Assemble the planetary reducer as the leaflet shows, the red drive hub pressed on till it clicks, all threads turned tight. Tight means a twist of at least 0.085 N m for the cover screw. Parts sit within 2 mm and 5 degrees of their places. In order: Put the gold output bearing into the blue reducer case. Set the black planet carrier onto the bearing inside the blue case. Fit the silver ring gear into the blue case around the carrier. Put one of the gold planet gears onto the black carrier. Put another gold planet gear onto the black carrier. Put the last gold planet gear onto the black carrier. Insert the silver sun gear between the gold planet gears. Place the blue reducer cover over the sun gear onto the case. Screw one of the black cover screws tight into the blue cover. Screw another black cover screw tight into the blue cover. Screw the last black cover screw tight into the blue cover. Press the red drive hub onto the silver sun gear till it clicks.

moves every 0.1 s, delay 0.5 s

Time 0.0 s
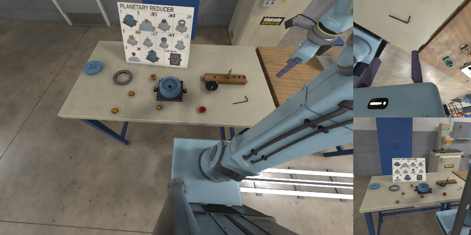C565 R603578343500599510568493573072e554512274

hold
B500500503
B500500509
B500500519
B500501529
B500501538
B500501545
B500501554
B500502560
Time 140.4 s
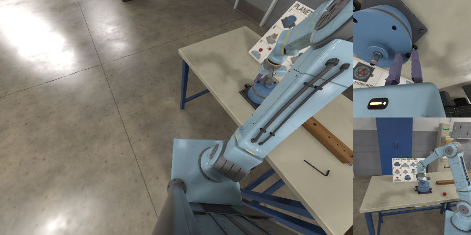C565 R603619357500600499400500494021e570521299

R504500498500447500500
R505501499500448500500
R504502501500450500500
R502502503500458500500
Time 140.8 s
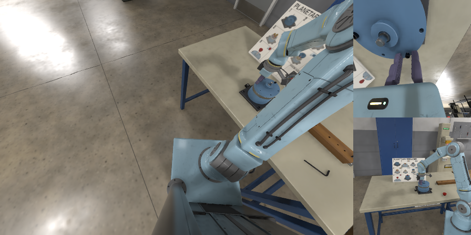C565 R604619356500600499427500431021e573521296

R501501504500470500479
R501501503500484500500
hold
hold
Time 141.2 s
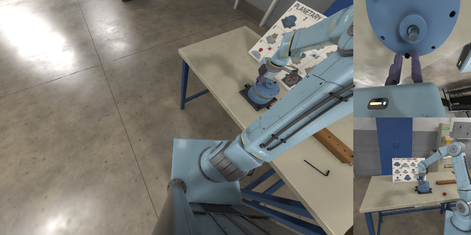C565 R606620355501600499508499400021e579522293

R500500499
R500500499
hold
hold
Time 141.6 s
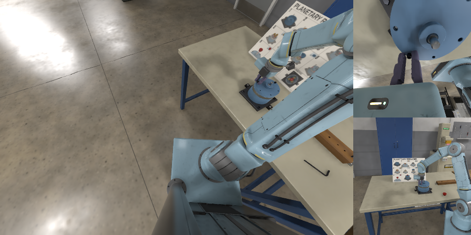C565 R606620357501600500536500407010e581523293

R500500499500513500500
R499500499500527500500
R499500499500540500500
R498500499500550500500
R498500500500554500500
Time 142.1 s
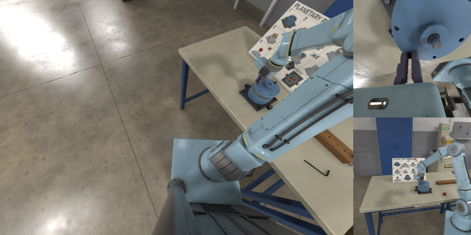C565 R606620357501600500536500407008e581523293

R498500500500555501500
R499500501500555501500
R499500501500556500500
R499500502500556500500
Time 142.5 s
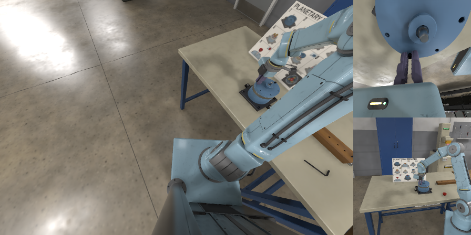C565 R605620357500600500491500400008e579522294

R500500502499555500500
R500500502499555500500
R501500502500555500500
R501500502500556500500
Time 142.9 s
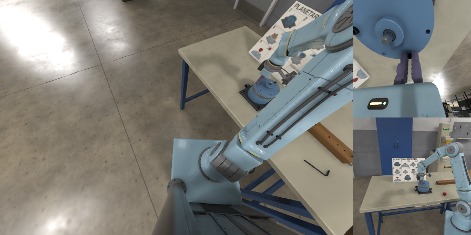C565 R605620357500600500420499441008e575522297

R502500502500556501500
R502500501500555501500
R503500501500554501500
R503500501500555501500
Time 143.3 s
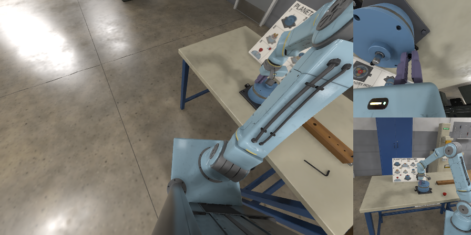C565 R604620358500600500402500520008e570522300

R503500500500556501500
R503501500500556500500
R503501499500557500500
R503501499500558501500
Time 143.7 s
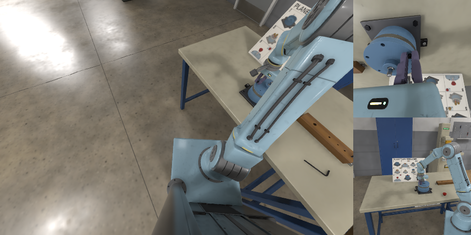C565 R605620359500600500449500586008e566522303

R503501498500557501500
R502501498500557501500
R502501497500558500500
R501501497500558500500
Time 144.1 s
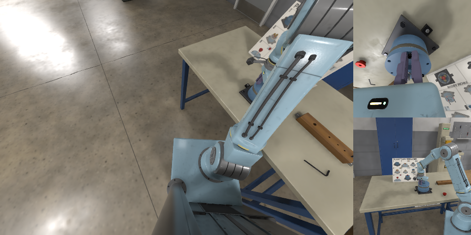C565 R606620359500600500542500591008e560523307

R501501497499558501500
R500501497500555501500
R500502498500544500500
R500502498500530500500e493504507
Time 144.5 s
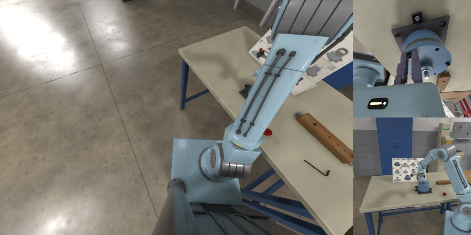C565 R606620358500600501597500526008e554525312

R500502499500515501500
R501501499500504500512
R503500497
R504498497500496500500
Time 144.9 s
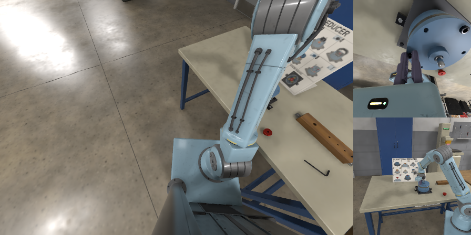C565 R606620357501600501590500456008e549527316

R503498499500485500500
R502499502500471500500
R501500504500456500500
R501500504500446500500
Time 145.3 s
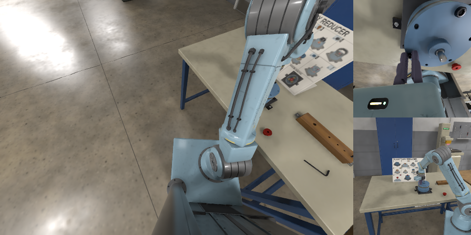C565 R607620357501600500579499439012e547528317

R500500504500443499500
R499500505500443499500
R497499505500442500500
R497499504500442500500
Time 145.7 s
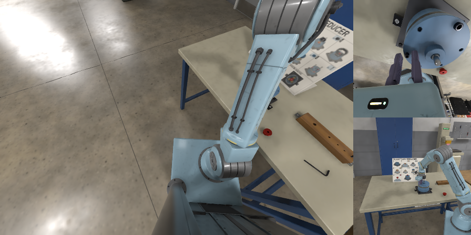C565 R608619357501600500594500466021e549527315

R496500503500443500500
R495500502500442500500
R495500501500443499500
R495500500501443499500
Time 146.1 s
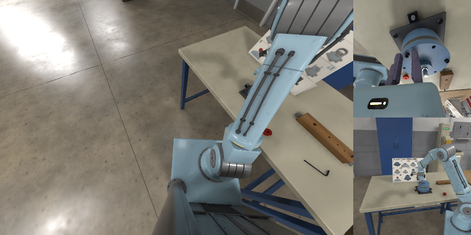C565 R608619359500600500586500550021e556525311

R496500499500443500500
R497500498500444500500
R496500497500444500500
R496499496500445499500
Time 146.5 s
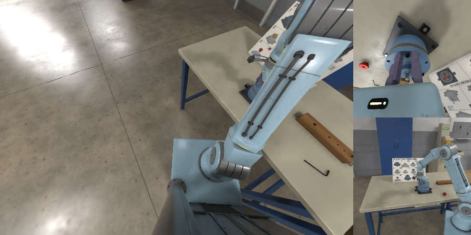C565 R605619360500600500506500600021e562523306

R498500496500445499500
R499500496500445499500
R500500495500446500500
R500499495500447500500
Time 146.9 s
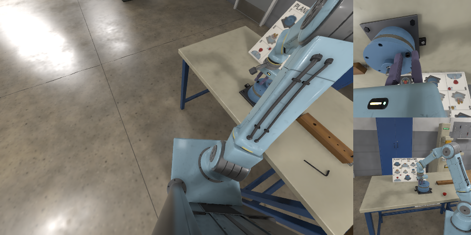C565 R604619360499600500436500577021e566522303

R501500495500447500500
R502500496500447500500
R503500497500447500500
R504500497500447499500
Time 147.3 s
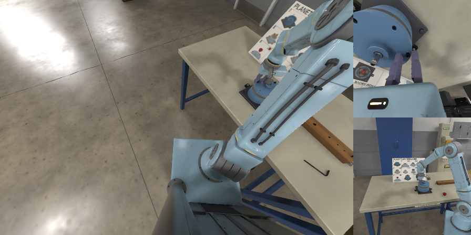C565 R603619358500600499400500494021e570521299

R504501498500447499500e513501492
R504501499500448500500
R505502500500450500500
R503502503500458500500
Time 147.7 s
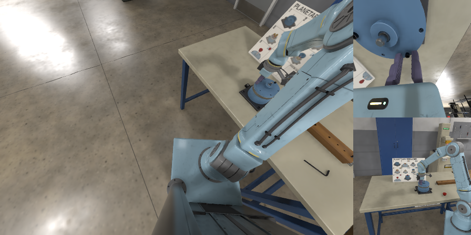C565 R604619356500600499427499431021e573521296

R501502505500470500479
R500501503500484500500
hold
hold
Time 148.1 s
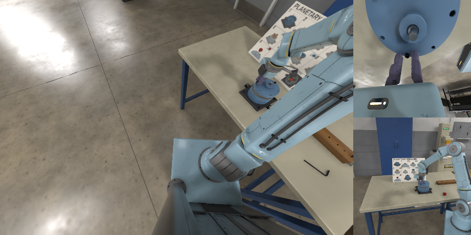C565 R605620355501600499498499400021e578522293

hold
hold
hold
hold
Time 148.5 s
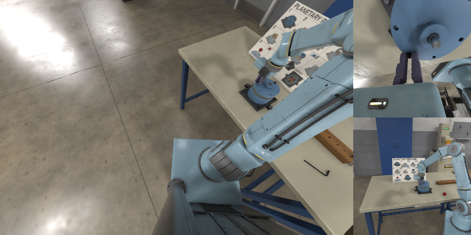C565 R606620357501600500536499407009e581523293

R500500499500513501500
R500500499500527501500
R499500499500540500500
R499500499500551500500
R499500500500556500500
R499500500500556500500
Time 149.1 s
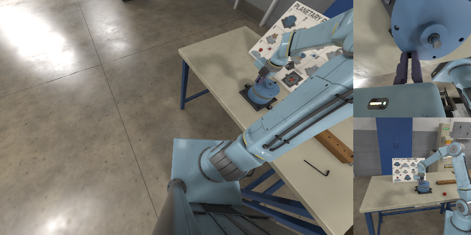C565 R606620357501600500534500406009e581523293

R499500501499556500500
R499500501499556500500
R500500501500555500500
R500500502500556500500
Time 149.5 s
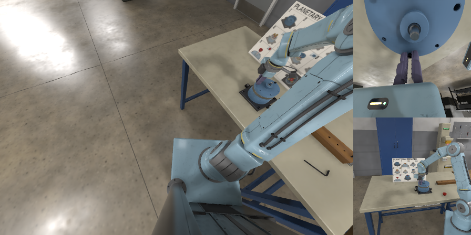C565 R605620357500600500460500408009e577522295

R500500502500556500500
R501500502500554500500
R501500502500554501500
R502500501500556501500
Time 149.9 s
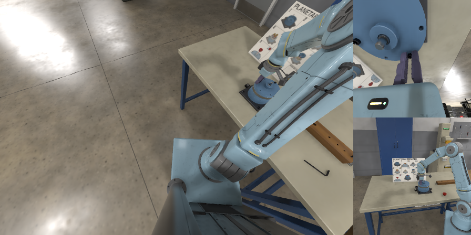C565 R604620357500600500405500468009e572522298

R502500501500556501500
R502500501500555501500
R503500500499555501500
R503501500499555501500
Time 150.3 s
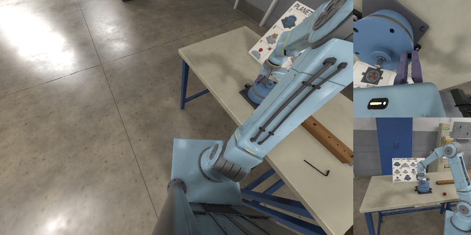C565 R604620358500600500413500549009e568522301

R503501499500555501500
R503501499500557500500
R503501498500558500500
R502501498500558501500
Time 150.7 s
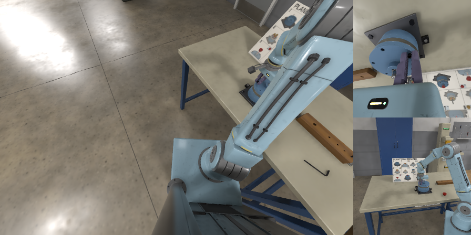C565 R605620359500600500469500595009e565522304

R502501498500558501500
R501501497500557501500
R501501497499558501500
R501501497499559501500
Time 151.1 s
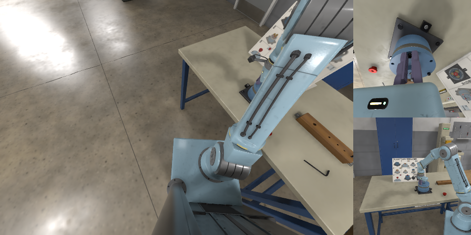C565 R606620359500600500551500586009e560523308

R500502498500554500500
R500502498500542500500
R500502499500529500500
R500502499500515500500
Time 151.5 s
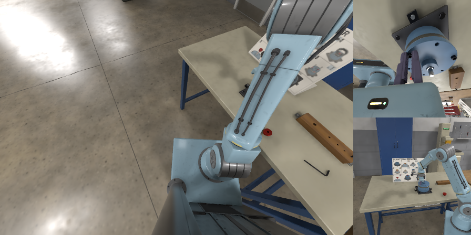C565 R606620358500600501599500516009e554525311

R501501499500504500512
R503500498
R504498497500496500500
R503498499500485500500
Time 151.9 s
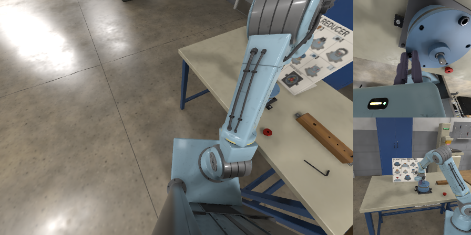C565 R606620357500600500584500446009e547528317

R502499501500472500500
R501500504500457500500
R500500505500446499500
R500500505500442499500
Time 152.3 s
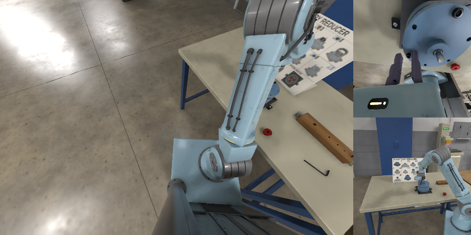C565 R607620356501600500580500440021e546529318

R499500504500442500500
R498499504500443500500
R497499504500443500500
R496500503500442499500
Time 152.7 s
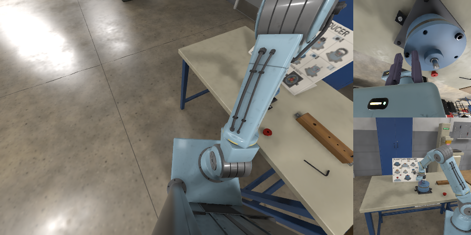C565 R608619358500600500600500497021e552526314

R496500502501442499500
R495499501500442500500
R495500500500442500500
R495500499500444500500
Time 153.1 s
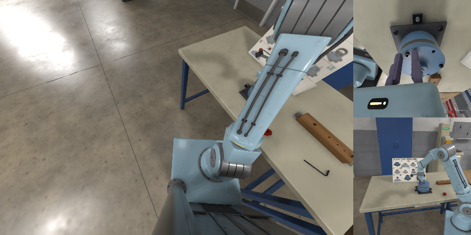C565 R607619359500600500574500567021e557525311

R496500498500446499500
R496500497500445499500
R497500496500445500500
R498500496500445500500
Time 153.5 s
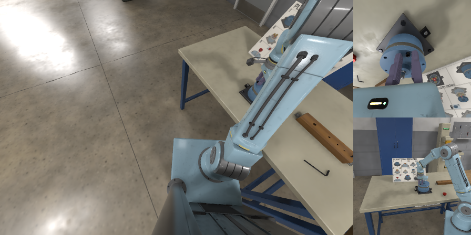C565 R605619360499600500483500598021e563523305

R499500496500446499500
R499499495500445499500
R500500495500446500500
R502500496500448500500
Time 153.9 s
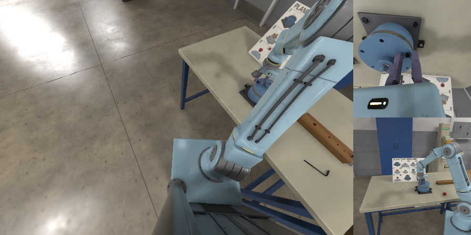C565 R603619359499600500415500553021e567522302

R503500496500448500500e512500491
R503500496500448500500e512500491
R503500497500448500500e511501492
R503500499500447500500
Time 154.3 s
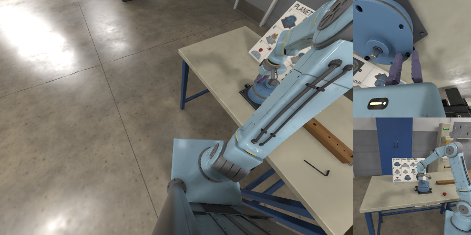C565 R603619357500600499403500474021e570521298

R505501499500448500500
R505502500500450500500
R503502503501459500500
R501502505501469500479
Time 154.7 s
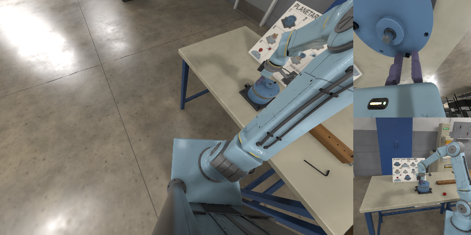C565 R604619355500600499443499418021e574521295

R500501503500484500500
hold
R500500500
hold
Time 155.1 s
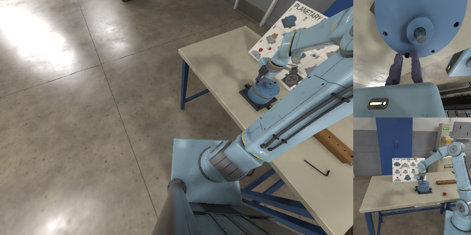C565 R606620356500600500522500402021e580522293

hold
hold
hold
R500500499500513500500
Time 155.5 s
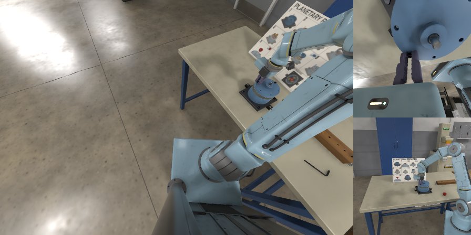C565 R606620357500600500536500407009e581523293

R499500499500527500500
R499500499500540500500
R498500499500550500500
R498500500500555500500
R498500500500556500500
R499500501500555501500
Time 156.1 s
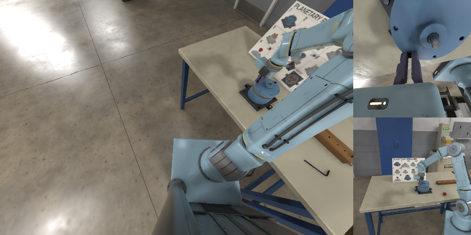C565 R606620357500600500529500404009e581523293

R499500501500555501500
R500500501499555500500
R500500501499555500500
R500500502500555500500
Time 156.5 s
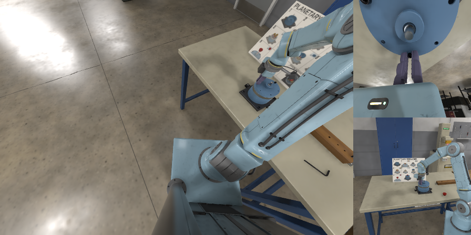C565 R605620357500600500451500413009e575522296

R501500502500556500500
R501500501500555501500
R502500501500555501500
R502500501500556501500
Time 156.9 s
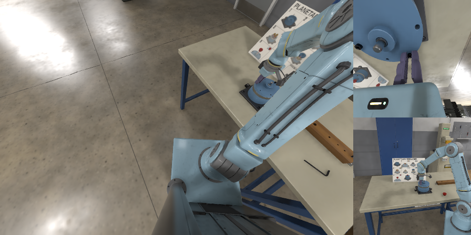C565 R604620357500600500405500469009e572522298

R502500501499555501500
R503500500499555501500
R503501500500555501500
R503501499500556500500
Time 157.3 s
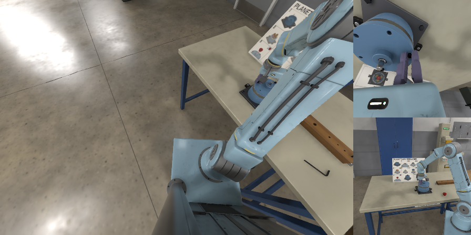C565 R604620358500600500419500558009e567522302

R503501499500556501500
R502501498500558501500
R502501498499558501500
R502501497499558501500
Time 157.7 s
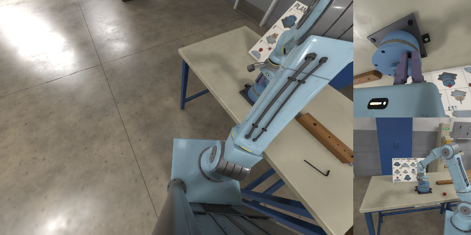C565 R605620359500600500479500598009e564523305

R501501497500558500500
R501501497500557500500
R500502497499557501500
R500502497499555501500
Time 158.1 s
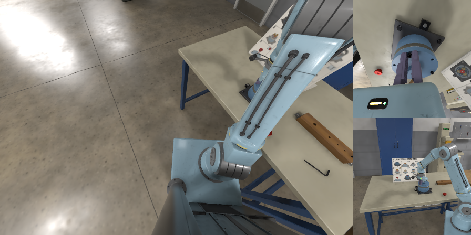C565 R606620359500600501560500580009e559524308

R500502498500544500500
R500502499500530500500
R500502499500515500500
R501501499500504500512
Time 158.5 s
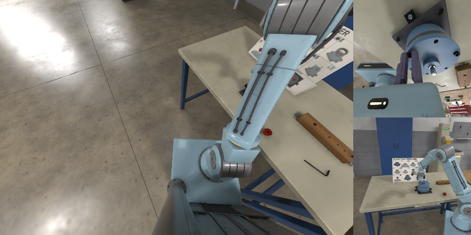C565 R606620358500600501600500494009e551526314

R503500498
R504498497500496500500
R503498499500485500500
R501499501500471500500
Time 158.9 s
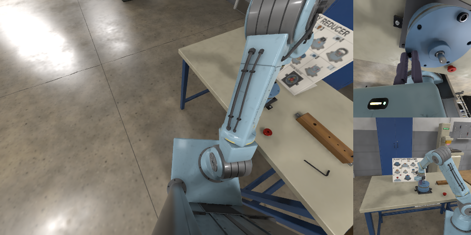C565 R606620357501600500582500442009e546528318

R501500504500456500500
R501500505500446499500
R500500505500442499500
R499500504500443500500
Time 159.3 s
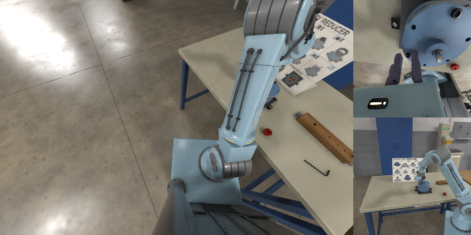C565 R607619356501600500580500441021e547528318

R498499504500443500500
R497499504500443500500
R496500503501443500500
R496500502501442499500
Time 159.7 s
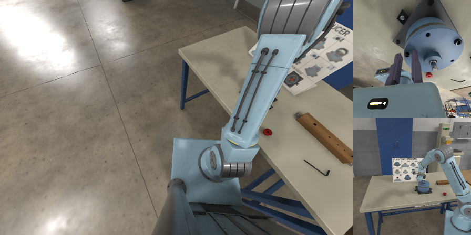C565 R608619358500600500600500498021e552526314

R495500501500442499500
R494500500500442499500
R496500499500443500500
R496499498500445500500
